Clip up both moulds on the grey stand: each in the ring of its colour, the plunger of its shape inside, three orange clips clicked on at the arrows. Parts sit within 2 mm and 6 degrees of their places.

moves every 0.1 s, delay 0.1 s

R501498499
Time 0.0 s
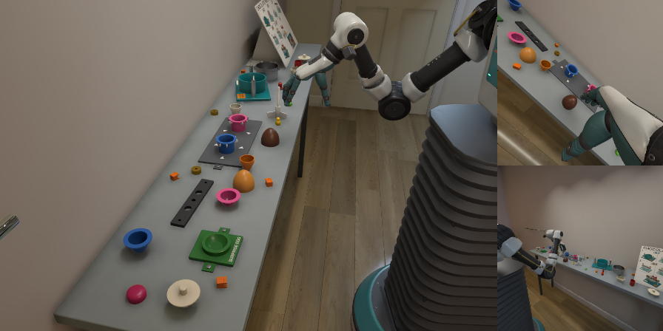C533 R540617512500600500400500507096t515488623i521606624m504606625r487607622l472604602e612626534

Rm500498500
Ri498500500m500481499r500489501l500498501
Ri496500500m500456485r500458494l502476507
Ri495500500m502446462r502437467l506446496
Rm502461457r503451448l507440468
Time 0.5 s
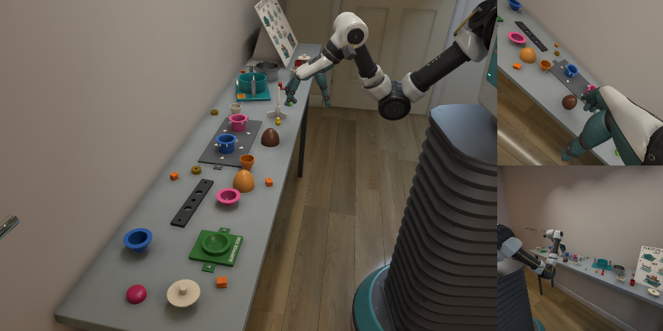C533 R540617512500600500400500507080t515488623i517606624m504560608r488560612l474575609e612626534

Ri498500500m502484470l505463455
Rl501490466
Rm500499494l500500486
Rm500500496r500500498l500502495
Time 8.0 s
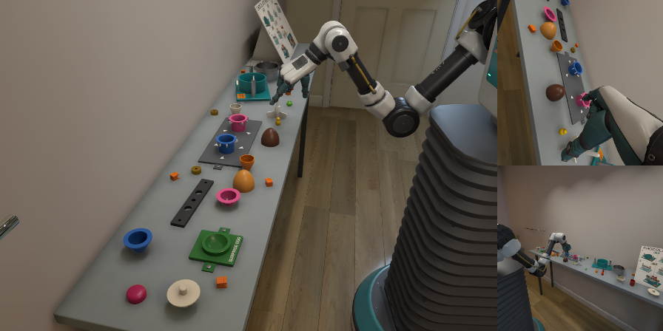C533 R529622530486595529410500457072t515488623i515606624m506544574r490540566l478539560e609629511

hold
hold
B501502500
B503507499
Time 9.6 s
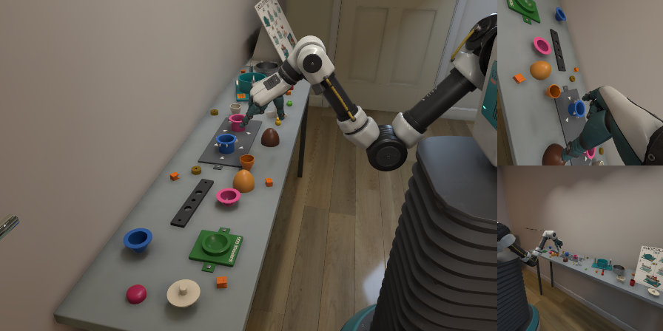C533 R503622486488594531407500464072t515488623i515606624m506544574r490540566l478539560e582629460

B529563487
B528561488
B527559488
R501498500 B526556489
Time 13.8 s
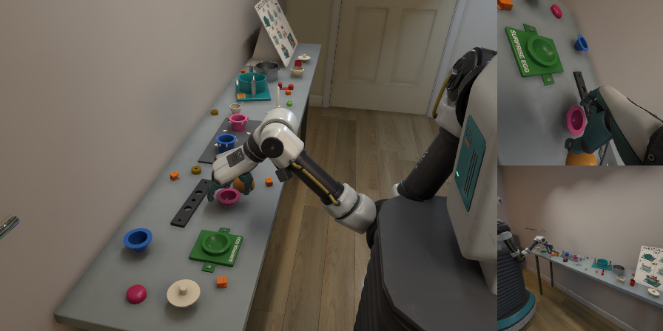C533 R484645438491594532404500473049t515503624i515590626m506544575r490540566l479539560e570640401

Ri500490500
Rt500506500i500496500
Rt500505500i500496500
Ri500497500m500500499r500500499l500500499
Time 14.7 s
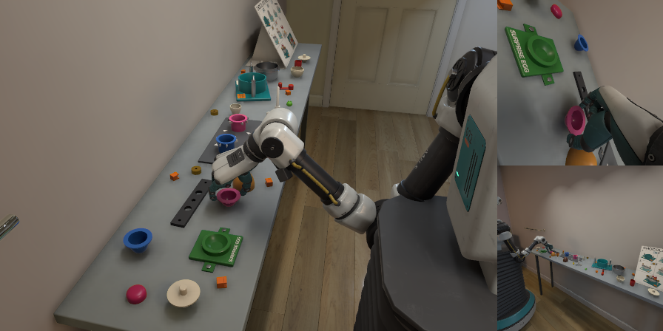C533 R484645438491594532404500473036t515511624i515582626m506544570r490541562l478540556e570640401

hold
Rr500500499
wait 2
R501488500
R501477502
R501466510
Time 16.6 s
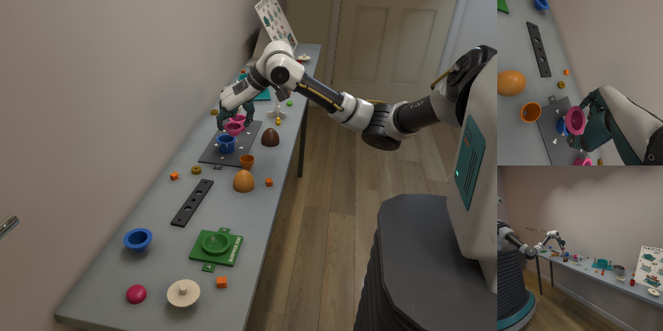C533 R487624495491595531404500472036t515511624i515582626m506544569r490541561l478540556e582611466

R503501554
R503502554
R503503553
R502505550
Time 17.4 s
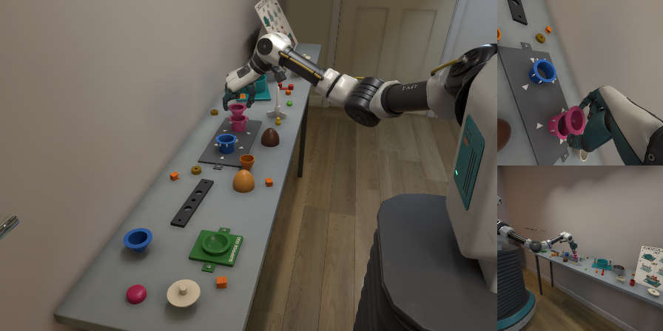C533 R489630533490595531404499472036t515511624i515581626m506544569r490541561l478540556e570599471

R501501503
hold
hold
hold
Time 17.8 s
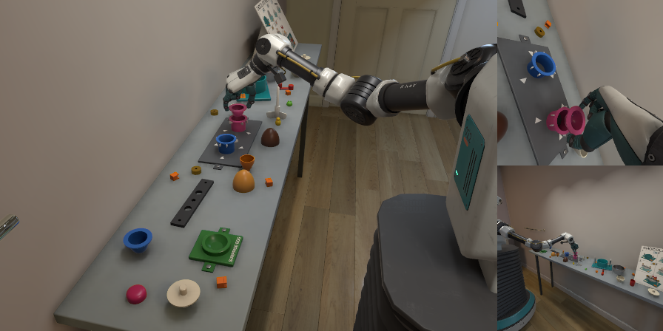C533 R489630534490594531404500472036t515511624i515581626m506544569r490541561l478540556e569598471

hold
R501498498
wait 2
R502500497499500501500
R503503497
R503507497499500501500
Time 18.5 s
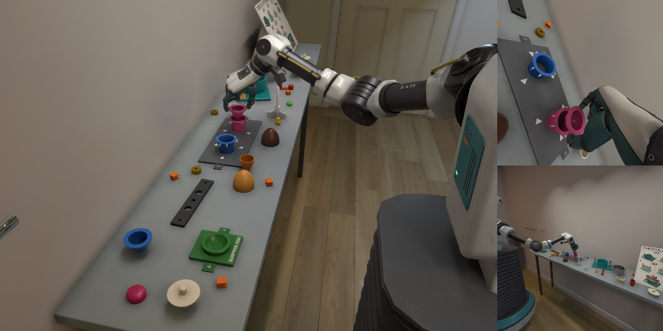C533 R489631533490595530404499472036t515511624i515581626m506544569r490541561l478540556e570599471

R501511498
R501513498
R501511498
R501507499
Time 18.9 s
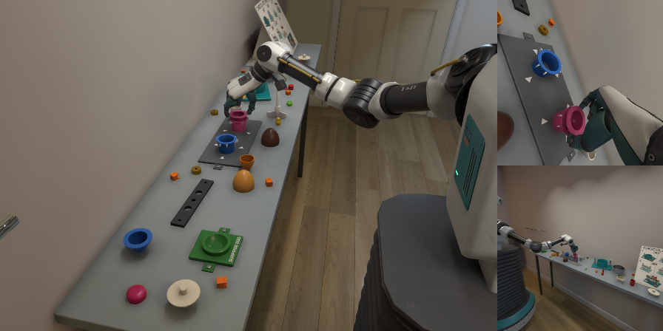C533 R489637533489595530404498472036t515511624i515581626m506544569r490541561l478540556e571600470

R501504499
R501502498
hold
hold
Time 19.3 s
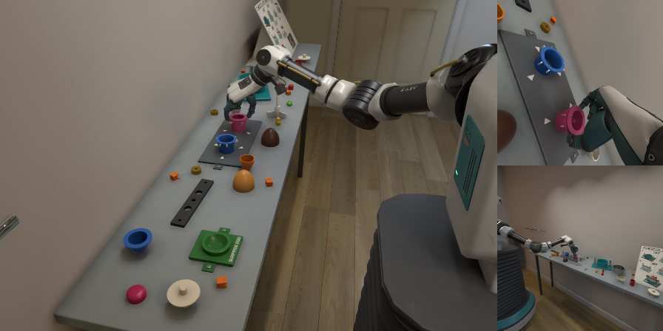C533 R489638533489595530404498472036t515511624i515582626m506544569r490541561l478540556e570601470

hold
Rt500502500i500498500
Rt501500500i500499500
Rt500498500i500502500
Rt500496500i500505500
R501498499t500493500i500508500m500500501r500500501l500500501
Rt500495500i500506500m500500503r500500502l500500502
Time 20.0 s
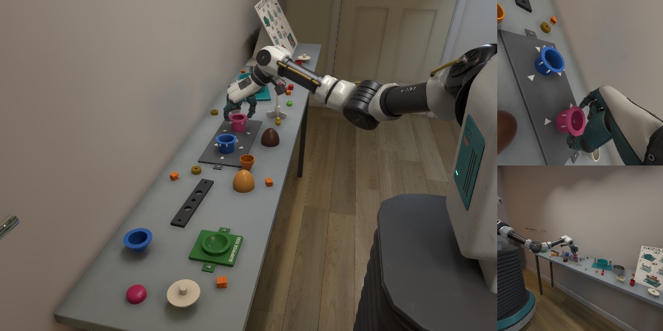C533 R489639533489595530404498472043t515507624i515587626m506544569r490541561l478540556e570601470

Ri500502500m500500504r500499503
Rr500500502
R500494495t500499500i500501500m500500502r500500502l501500501
R498487488500498500500r500500502
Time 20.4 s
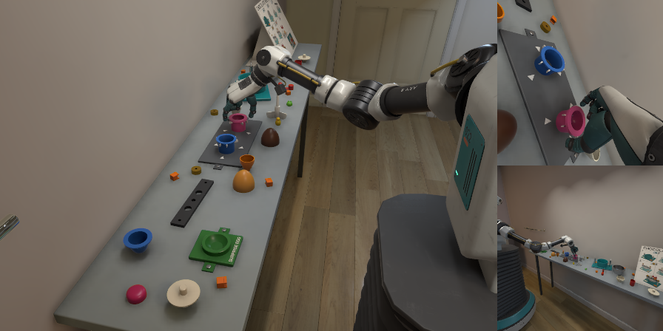C533 R489638533489595530404498472047t515504624i515589626m506544573r490540564l478540558e570601470

R494483476500495500500
R489484463501492500500l500499501
R484488453501490500500
R483491448501489500500
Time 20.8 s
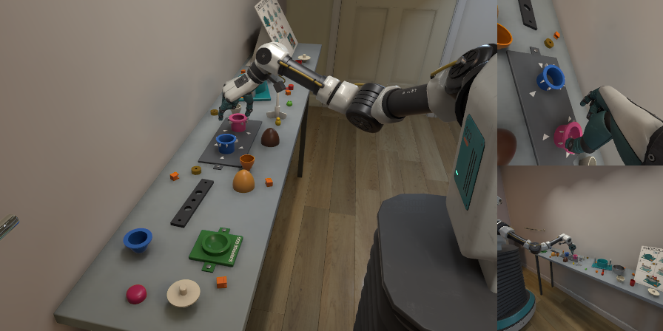C533 R484633520487594530407499463048t515504624i515590626m506544574r490540566l479539559e573604468

R482493446500488500500
R482494445500488501500
R482495446500488501500
R482496446500488500500
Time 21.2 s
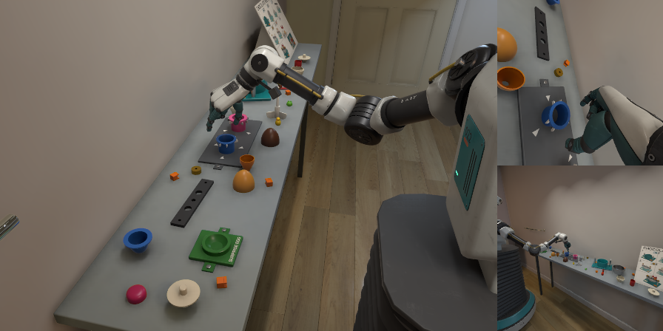C533 R476631499481594528414498448048t515504624i515590626m506544574r490540566l479539559e570611463

R482496446501488500500
R482496446501488500500
R482496446501488500500
R481496446500488500500
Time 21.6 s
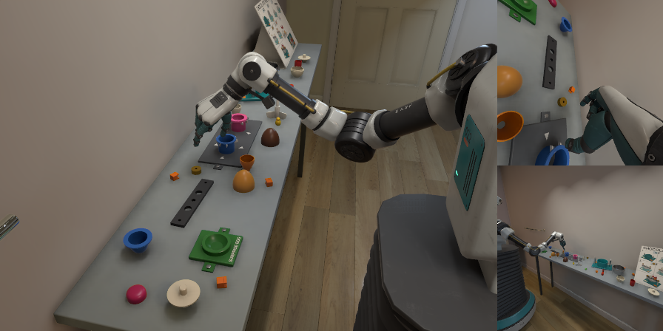C533 R469630478477594526424499435048t515504624i515590626m506544574r490540566l479539559e561617452

R482496447500488501500
R482497446500488501500
R482497447501488500500
R482498446501488500500
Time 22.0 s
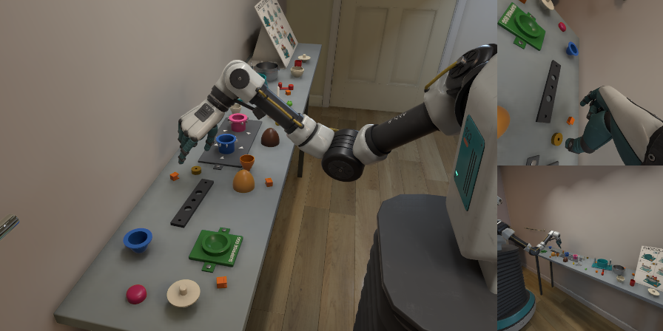C533 R461630457472593522436499423048t515504624i515590626m506544574r490540566l479539559e551621438

R482499446501488500500
R482499447500489501500
R482498447500488501500
R482498446501488501500
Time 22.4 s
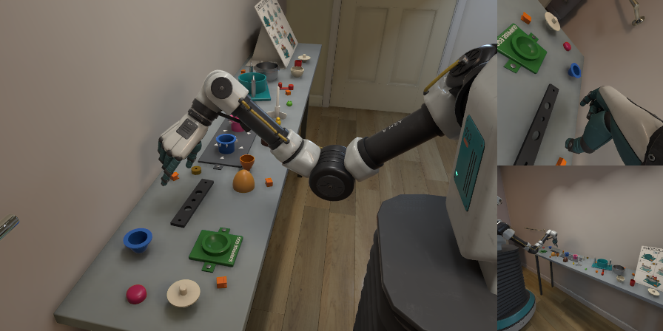C533 R453630435468593518450499414048t515504624i515590626m506544574r490540566l479539559e541621422

R482499447501488501500
R482500446501488500500
R483501448500489500500
R483501448500489501500
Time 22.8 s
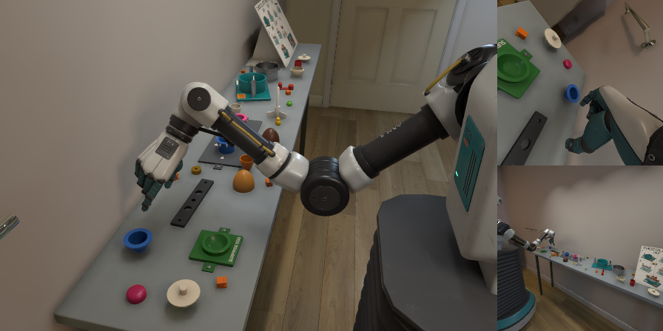C533 R445630414465593513465500406048t515504624i515590626m506544574r490540566l479539559e534617406

R485503456500490501500
R489505466501492501500
R493505479500495501500
R497503489
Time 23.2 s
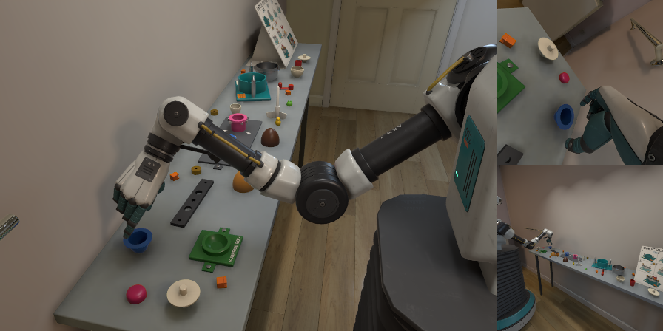C533 R439633400463593509475500403048t515504624i515590626m506544574r490540566l479539559e530613398

R500499496500499500500
R501498499
hold
R501500499
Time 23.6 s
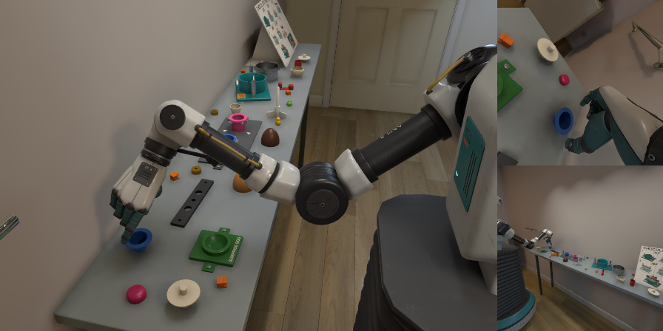C533 R439633399463593509476500403048t515504624i515590626m506544574r490540566l479539559e530613397

R500506500
R500513500
R500516500
R501515499
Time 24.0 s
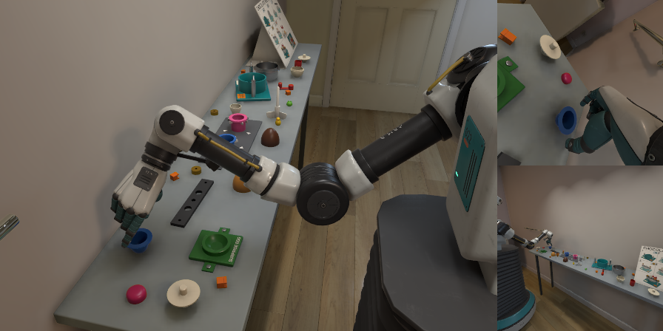C533 R439638400463593509476500403048t515504624i515590626m506544574r490540566l479539559e531614398

R501511499
R501508499
R500504499
hold
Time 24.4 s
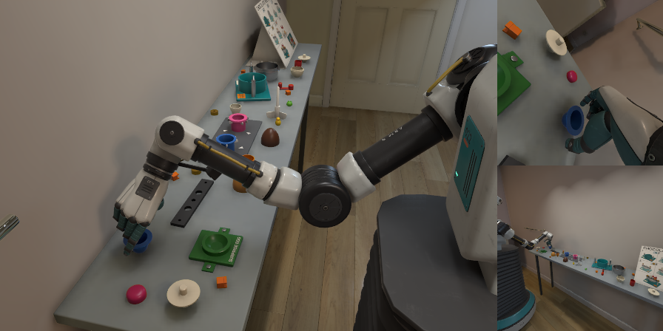C533 R439642400463593509476500403048t515504624i515590626m506544574r490540566l479539559e532615398

R501499499
hold
Rt500505500i500491499
hold
Rt500505500i500496500
Rt500505500i500498500
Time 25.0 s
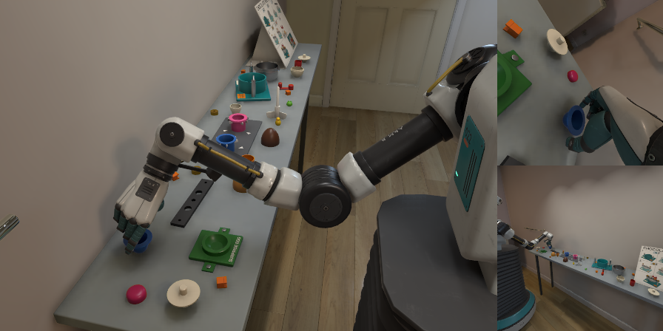C533 R439642400463593509476500403040t515508624i515582625m506544574r490540566l479539559e532615398

hold
Ri501495500r500500499
Rm500500498r500500498l500500498
Rt500503500i500495500m500500497r500500497
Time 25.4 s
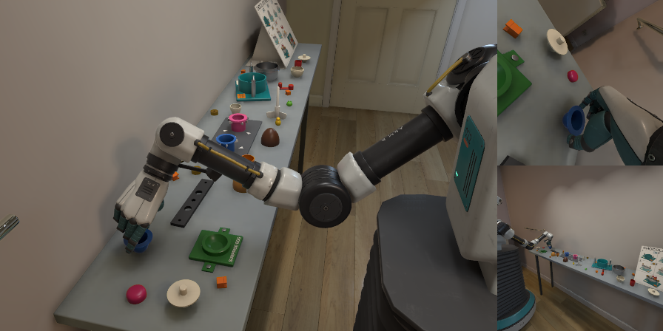C533 R439642400463593509476500403037t515510624i515581625m506544574r490540565l478539559e532615398

Rt501504500m500500497l501501498
Rm500500497r500501498l501501498
hold
hold
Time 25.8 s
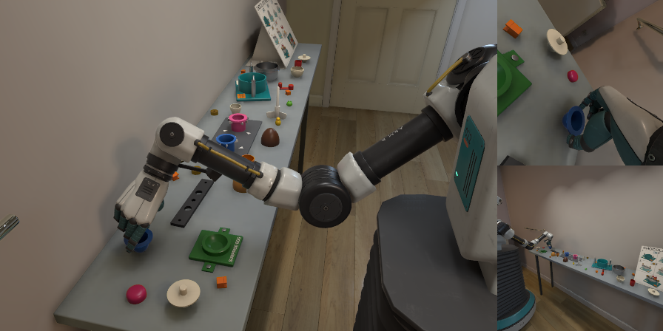C533 R439642400463593509476500403037t515510624i515580625m506544570r490541562l479540556e532615398

hold
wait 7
R501488500
R502477502t499504500r500500499
R505466511
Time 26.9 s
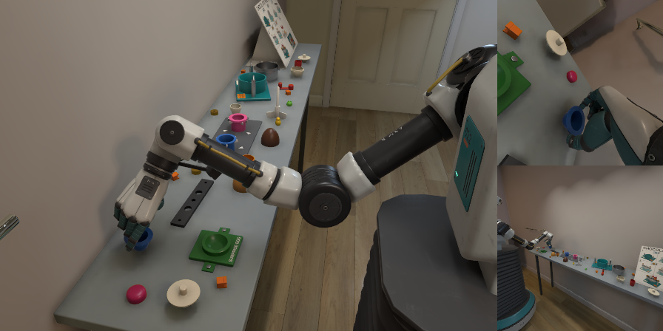C533 R439638400463592509476500403037t515510624i515580625m506544569r490541562l479540556e531614398

R510463521
R515467534
R518474542
R520482547
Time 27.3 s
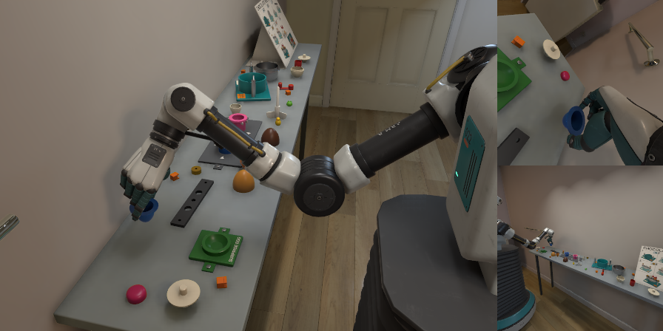C533 R444626412463592509476500403037t514510624i515580625m506544569r491541561l479540556e531614407

R521486549
R522490549
R522492550
R522495550
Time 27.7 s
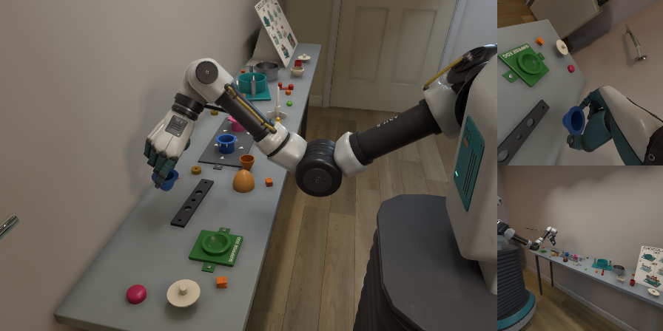C533 R453622433463592509476500403037t514510624i515580625m506544569r491541561l479540556e536614425

R522496550
R521498549
R522499550
R522500550
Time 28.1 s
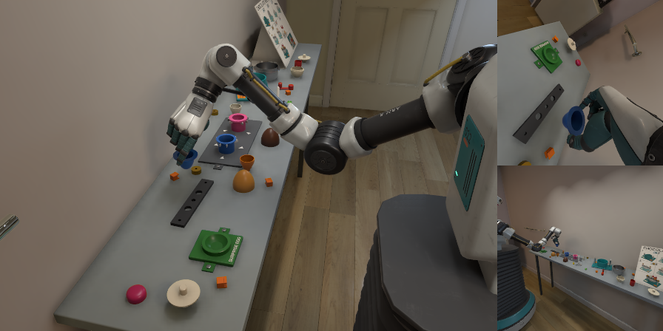C533 R461622453463593509476500403037t514510624i515580625m506544569r491541561l479540556e545612443

R522500550
R521500550500501500500
R522501550
R522502550
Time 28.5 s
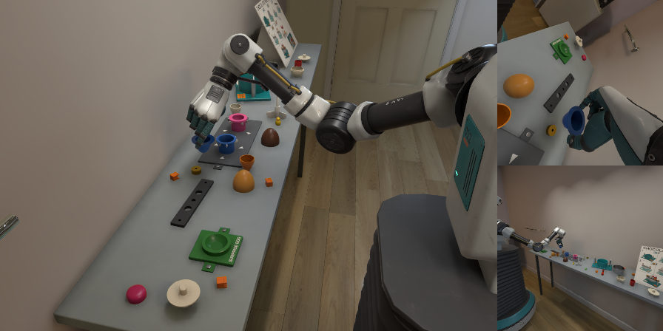C533 R470623474463593509475500403037t514510624i515580625m506544569r491541561l479540556e554606457

R521504549
R520505547
R520506544
R516507534
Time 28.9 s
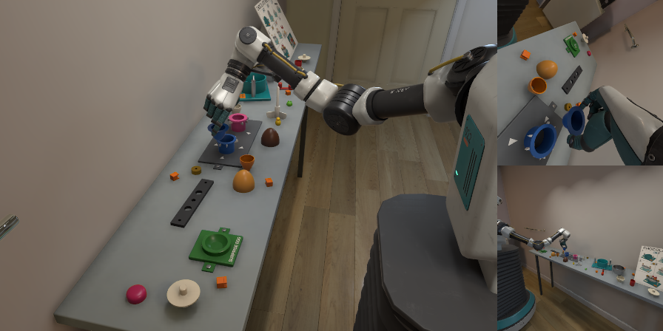C533 R478625493463593509475500403037t514510624i515580625m506544569r491541561l479540556e558599465

R512509524
R506505511
R503501503
hold
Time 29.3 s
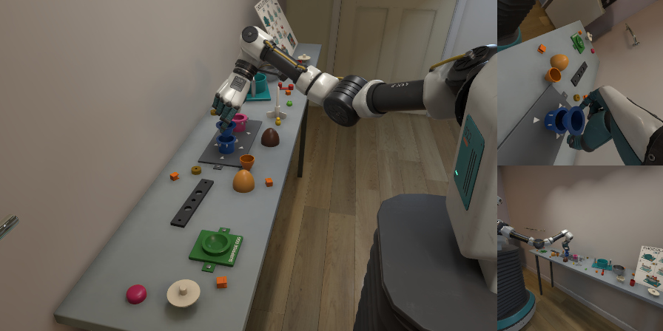C533 R481628500463593509475500403037t514510624i515580625m506544569r491541561l479540556e557597466

hold
R501504498500500498500
R500511497499500497500
R500515497
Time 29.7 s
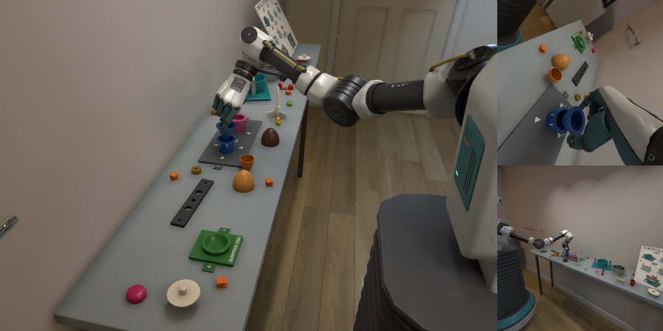C533 R481631500465593508476500403037t514510624i515580625m506544569r491541561l479540556e556597465

R501514498
R502513498
R501511498
R501508498
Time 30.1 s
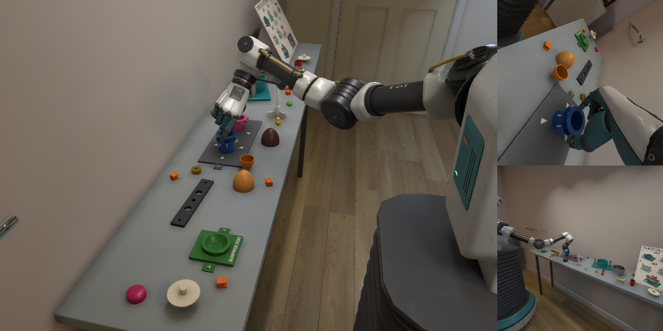C533 R481637500466594508475499403037t514510624i515580625m506544569r491541561l479540556e556598464

R501504498
R501501499
R501500499t502504500
hold
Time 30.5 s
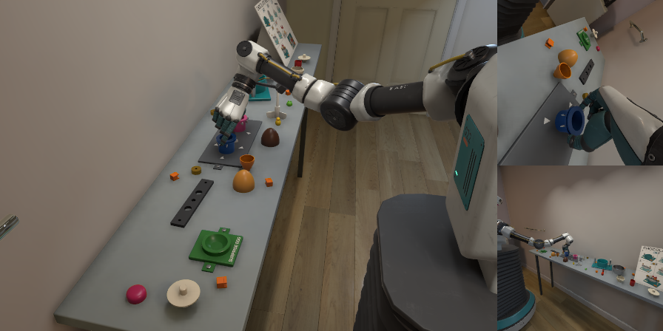C533 R481639500466594508476499403036t514511624i514580625m506544569r491541561l479540556e555598464

hold
hold
Rt500502500i500498500
Rt499500500i500499500
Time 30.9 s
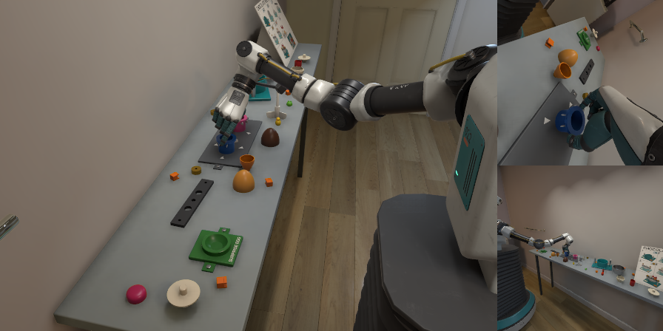C533 R481639500466594508475500403037t515511624i514581625m506544569r491541561l479540556e555598464

Rt500498500i500502500
Rt500496500i500504500
Rt500493500i500509500m500500501r500500501l500500501
Rt500495500m500500503r500500502l500500502
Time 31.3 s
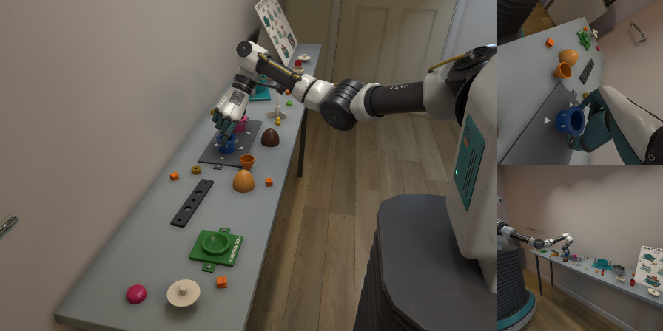C533 R481639500466594508475500403043t515506624i514586625m506544569r491541562l479540556e555598464

Ri501504500m500500504l500499502
Ri501500500r500500502l500499502
R501494497m500500502r499500502
R501487494t500501500l500500502
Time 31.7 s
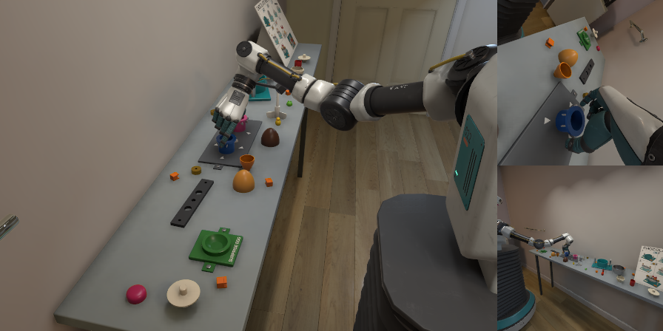C533 R481638500466594508475500403048t515503624i515589625m506544573r490541564l479539558e555598464

R499481486500501500500r500500502
R497480474500503500500
R495482462500505500500t500511500i500488500
R493485453500505500500t500512500
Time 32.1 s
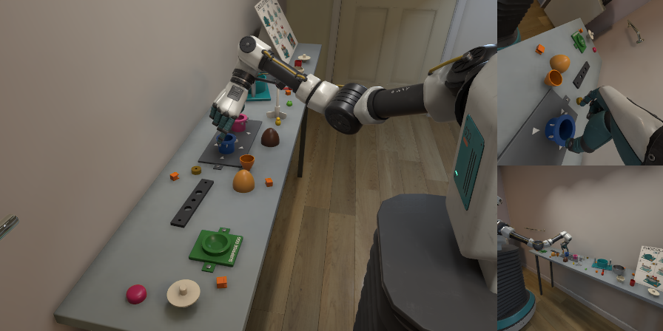C533 R479632491466594510472500404043t515507624i515586626m506544574r490541566l479539560e560603464

R492488449500505500500t500511500i500489500
R492492449499506500500t500509500i500489500
R492493451499506500500t500509500i500495500
R492494453499505500500t500503500i500495500
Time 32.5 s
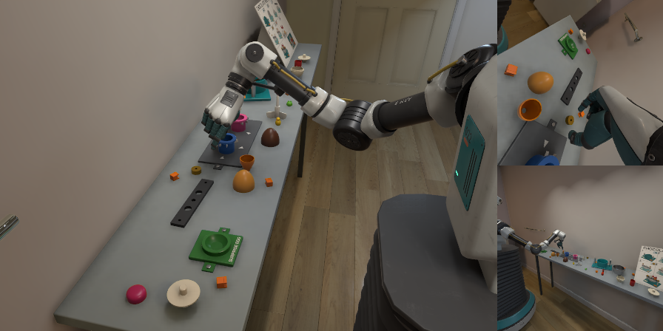C533 R476628472467594512464500407022t515521625i515572626m506544574r490541566l479539560e563612458

R493495460500504500500t501503500
R496497470500503500500i500496499r500500499l500500499
R498498481500502500500t500504499i500495499m500500498r500500498l500500498
R499498491t500502500i500497500m500500501r499500500l501500500
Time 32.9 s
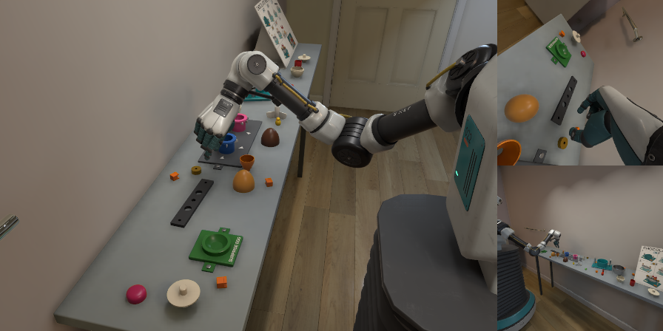C533 R474628459468594514460500408017t515524624i515568625m506544573r490541565l478539559e561618451

Rt500503500i500497500m500500499r500500499l501500499
Rt500499500i500502500m500500501r500500501l500500501
R501498499t500499500m500500501
hold
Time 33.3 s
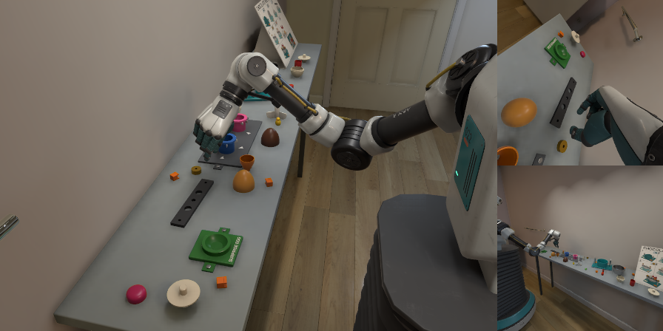C533 R473628459468594514460500408016t515525624i516568625m506543574r490540566l479539559e561618451

B498507500
B495518500
B492530501
B490541501
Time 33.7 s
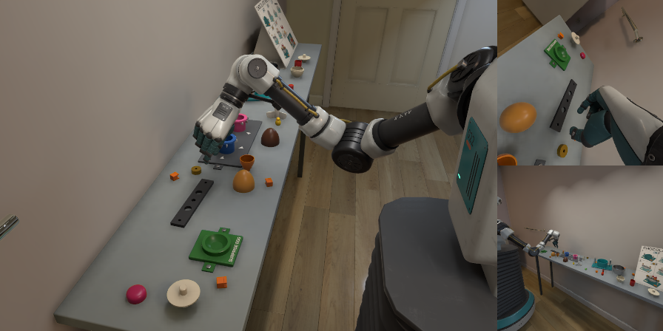C533 R474628452468594513460499408017t515524624i516569625m506543574r490540566l478539560e561618443

B488549501
B486554501
B485555501
B486554501
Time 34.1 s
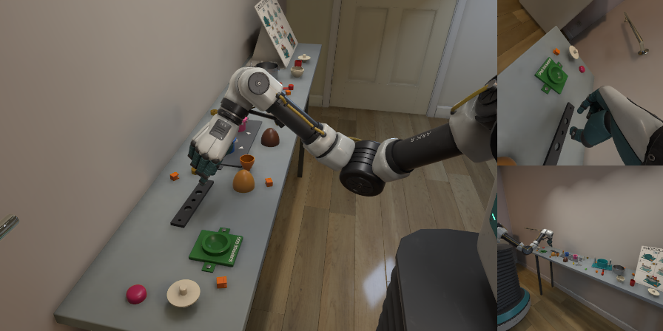C533 R474627426468594514460500408017t515524624i516569625m506543574r490540566l478539560e561618419

B487549501
B489542501
B492533501
B495521501
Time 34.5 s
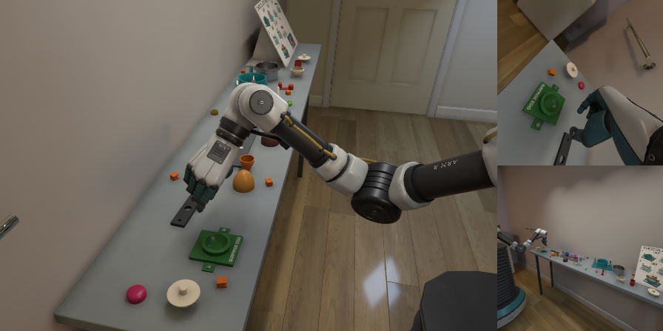C533 R474627406468594514460500408017t515524624i516569625m506543574r490540566l478539560e561618400

B497509500
hold
hold
hold
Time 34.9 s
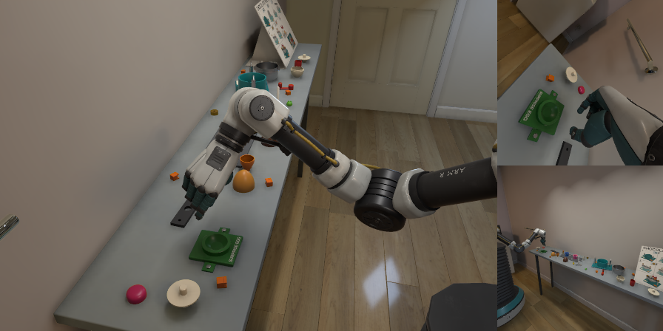C533 R474628405468594513460499408017t515524624i516569625m506543574r490540566l478539560e562618398

hold
hold
hold
hold
